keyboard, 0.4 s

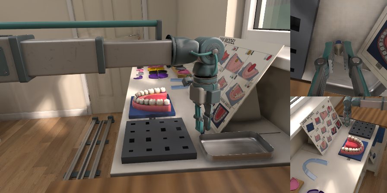R 158 303 508, 0 100 -1, 92 0 40, 13. Base. Camera 338, -2 36 93, 100 6 0

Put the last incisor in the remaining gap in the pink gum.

> a15 r43 w17 e2 j1 x13
